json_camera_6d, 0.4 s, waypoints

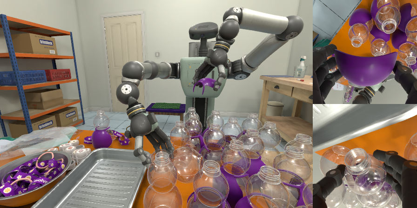R 4 168 473, 43 87 -23, 60 -8 80, 58, tips 0 -39 145, 23 22 146, 0 37 146, -23 38 147. L 212 -83 668, -35 93 12, 43 27 -86, 91, tips 0 55 145, 23 -53 147, 0 -54 147, -23 -43 147. Camera 1061, -2 -97 -25
{"right": {"position": [0.004, 0.168, 0.473], "rotation": [-0.680, 0.478, 0.556, 0.597, -0.081, 0.798], "gripper": 0.058, "thumb": [0.000, -0.039, 0.145], "index": [0.023, 0.022, 0.146], "middle": [0.000, 0.037, 0.146], "ring": [-0.023, 0.038, 0.147]}, "left": {"position": [0.212, -0.083, 0.668], "rotation": [0.831, 0.250, 0.498, 0.433, 0.271, -0.860], "gripper": 0.091, "thumb": [0.000, 0.055, 0.145], "index": [0.023, -0.053, 0.147], "middle": [0.000, -0.054, 0.147], "ring": [-0.023, -0.043, 0.147]}}

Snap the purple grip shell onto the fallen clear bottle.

{"right": {"position": [-0.073, 0.099, 0.497], "rotation": [-0.749, 0.456, 0.480, 0.513, -0.059, 0.856], "gripper": 0.044, "thumb": [0.000, -0.016, 0.140], "index": [0.023, 0.012, 0.143], "middle": [0.000, 0.024, 0.145], "ring": [-0.023, 0.024, 0.145]}, "left": {"position": [0.212, -0.083, 0.668], "rotation": [0.825, 0.255, 0.505, 0.440, 0.271, -0.856], "gripper": 0.076, "thumb": [0.000, 0.032, 0.144], "index": [0.023, -0.041, 0.147], "middle": [0.000, -0.040, 0.147], "ring": [-0.023, -0.031, 0.146]}}
